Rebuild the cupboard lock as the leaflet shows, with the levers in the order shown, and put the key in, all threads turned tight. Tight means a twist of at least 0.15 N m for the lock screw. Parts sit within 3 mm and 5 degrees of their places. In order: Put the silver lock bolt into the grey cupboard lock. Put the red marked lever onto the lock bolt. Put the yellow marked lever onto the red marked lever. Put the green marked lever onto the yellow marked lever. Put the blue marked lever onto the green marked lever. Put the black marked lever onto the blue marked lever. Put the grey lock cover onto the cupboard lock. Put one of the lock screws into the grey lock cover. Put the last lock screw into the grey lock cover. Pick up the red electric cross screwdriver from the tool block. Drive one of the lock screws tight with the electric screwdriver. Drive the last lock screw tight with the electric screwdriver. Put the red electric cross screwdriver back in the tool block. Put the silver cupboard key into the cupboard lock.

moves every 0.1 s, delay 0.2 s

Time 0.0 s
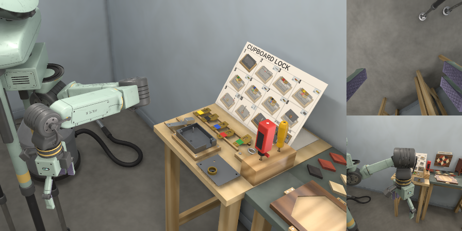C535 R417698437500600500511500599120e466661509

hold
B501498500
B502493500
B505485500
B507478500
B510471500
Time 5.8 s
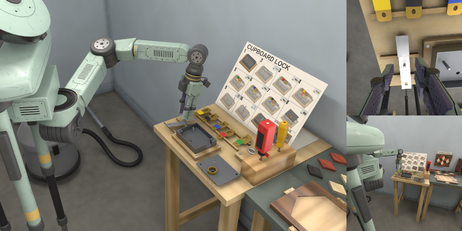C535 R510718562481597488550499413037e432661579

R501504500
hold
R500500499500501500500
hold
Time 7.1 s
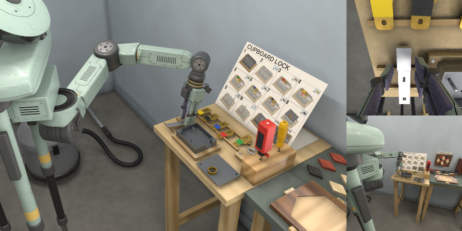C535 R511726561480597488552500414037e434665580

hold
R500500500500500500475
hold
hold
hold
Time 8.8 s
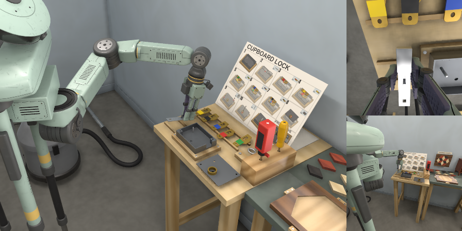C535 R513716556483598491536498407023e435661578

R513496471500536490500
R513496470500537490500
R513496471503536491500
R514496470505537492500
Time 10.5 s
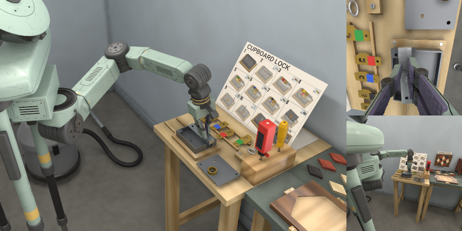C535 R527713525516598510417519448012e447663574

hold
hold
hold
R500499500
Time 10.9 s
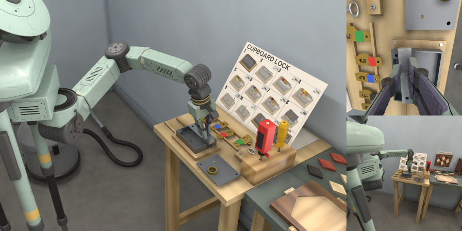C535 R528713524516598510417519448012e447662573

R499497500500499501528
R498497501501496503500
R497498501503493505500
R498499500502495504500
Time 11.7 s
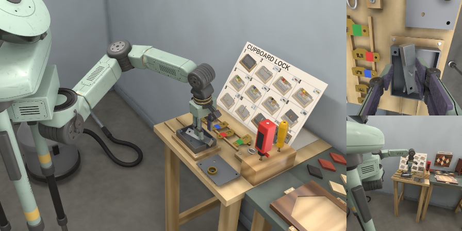C535 R527712524510599513420516443040e449660571

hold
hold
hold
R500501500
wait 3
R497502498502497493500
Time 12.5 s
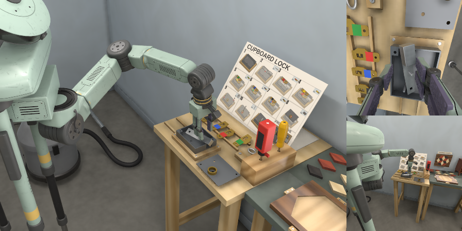C535 R527712524510599513419516443040e449660571

R493504497505493486500
R491504496506492482500
R492504495505492482493
R495507497504494486500
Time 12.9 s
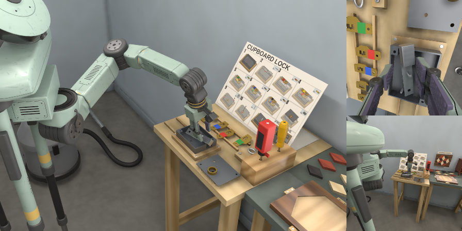C535 R524713523525595520428532438040e444658574

R498510499503495490500
R502510501501497495500
R503510503
R504509503
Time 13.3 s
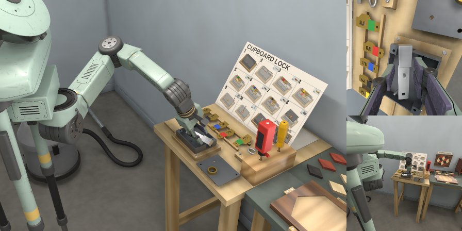C535 R523717523538589526439545435033e441658575

R503508503
R502504501
hold
hold
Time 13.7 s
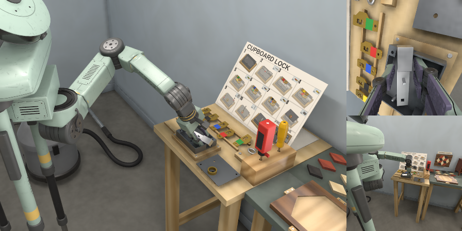C535 R524720524538589526439545435033e442660575

hold
R500500500500500500479
hold
hold
hold
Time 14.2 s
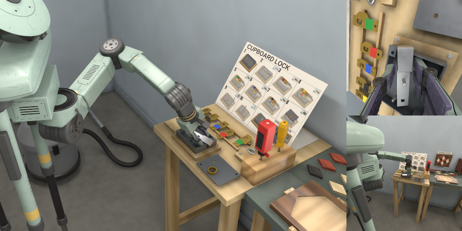C535 R525720524538589526439545435027e442660575

hold
hold
hold
hold
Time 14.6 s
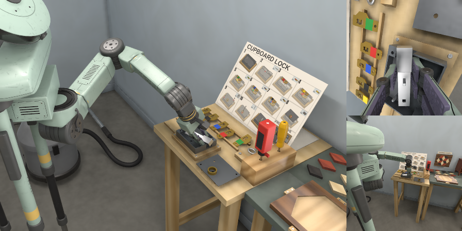C535 R525720524538589526439545435024e442660575

hold
hold
R500492500
R500484500500501500500
R501481501499502502500
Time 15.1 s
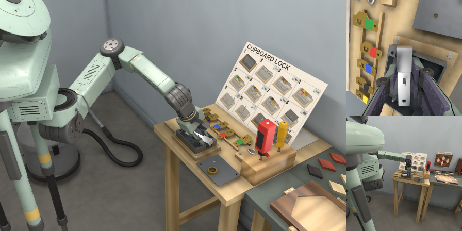C535 R525719524538589526439545435023e442659575

R501484501497504506500
R503493501495508511500
R504502501494511515500
R504506502493512516500
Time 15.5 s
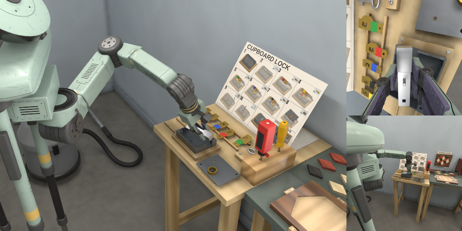C535 R525713524531593520431537437023e441658575

R503506501494511514500
R502503501496506508500
R501501500499502503500
hold
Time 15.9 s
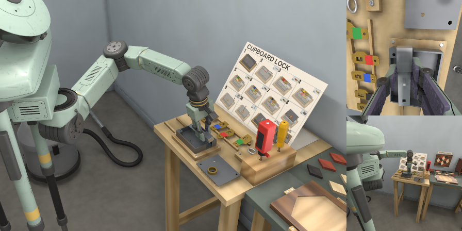C535 R527715525515599509418517446023e446662574

hold
R499501499
R499503499501501500500
R500505499
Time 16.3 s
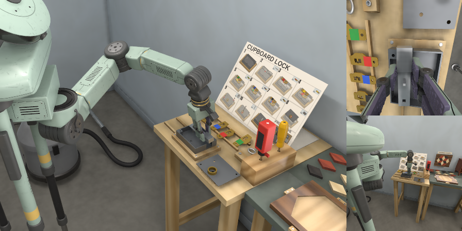C535 R527716524514599509417517446023e446662574

R500505500
R499503500500502499500
R498501499499503500500
R499502499498502502500
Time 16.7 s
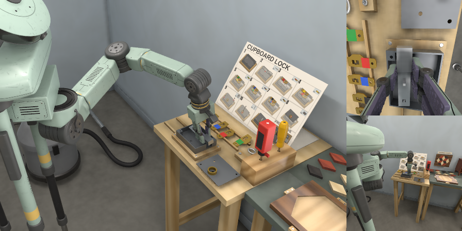C535 R526718524515598510416518448023e446663574

R500504500497501505500
R501507500495500508500
R501509500494500510500
R501509500495500508500
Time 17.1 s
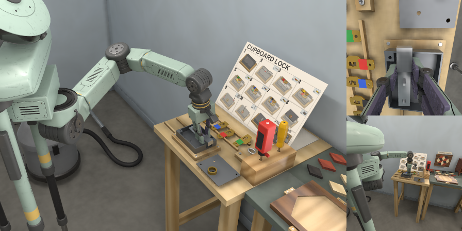C535 R527719524509600505415510447024e448665574

R500507500498500505500
R500504500499500502500
R500502500
hold
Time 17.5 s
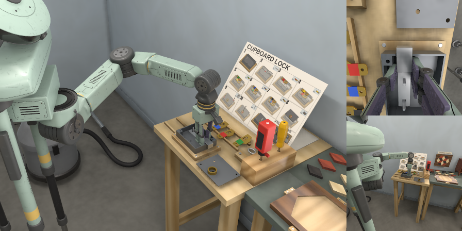C535 R527722524500600500415500447024e451668573

hold
R500500500500500500510
R500500500500500500507
hold
hold
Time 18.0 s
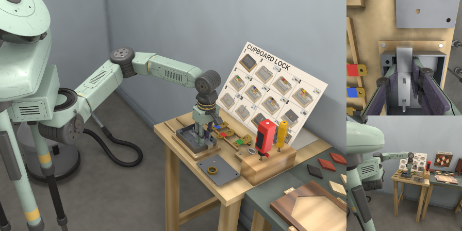C535 R527723525500600500415500447026e451668573

hold
hold
hold
hold
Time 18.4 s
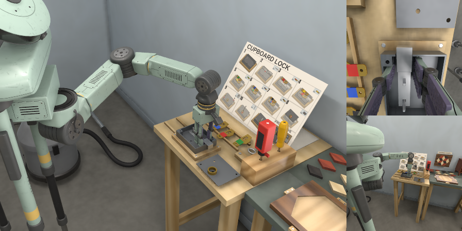C535 R527723525500600500415500447032e451668573

hold
R500488500
R500477500500499500512
R503474502500495500500
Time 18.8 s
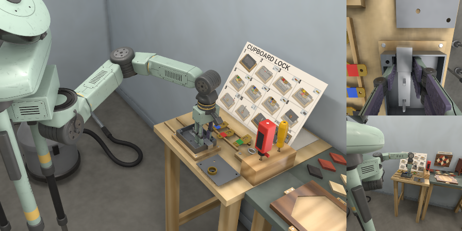C535 R527719525500600500415500447031e451667573

R506480504500490500500
R508488506500486500500
R510495507500482500500
R513501510500477500500
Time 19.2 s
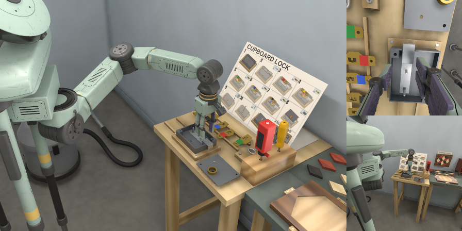C535 R529712526500600500423500437043e451662571

R516503511500472500500
R520504514500464500500
R525505517500457500500
R527505519500453499500
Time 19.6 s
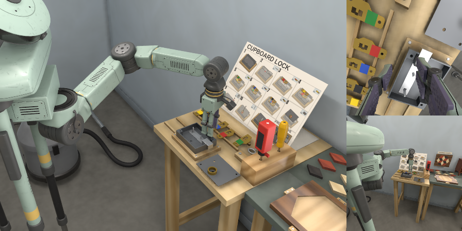C535 R536713531499600500455500411043e454661569

R527505519500453499500
R523505517500459499500
R519504514500466500500
R515504511500473500500
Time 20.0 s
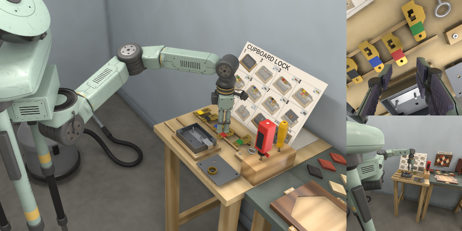C535 R547715539500600499519499402043e460661564

R512505508501479499500
R508510506501485499500
R505513504500490500500
R502510502
